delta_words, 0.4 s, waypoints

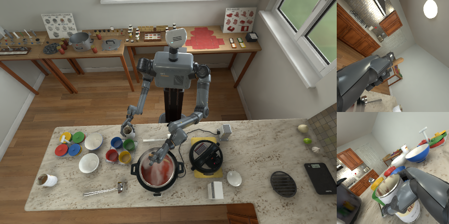R -354 1198 505, 43 27 -86, -89 -1 -45, 62, tips 17 3 124, 27 80 125, 6 83 125, -16 84 121. L -138 796 212, -100 -2 -1, -1 -7 100, 0, tips 57 -99 77, 25 -46 57, 6 -44 53, -14 -42 47. Base. Camera 1272, -1 86 51, 100 1 0

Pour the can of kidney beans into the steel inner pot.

R down 1 tipaway 0 close 15t501524500i499483498m500491499r500495500 L left 29 down 5 near 15 ccw 1 tipright 1i500498499m500497499r500498499
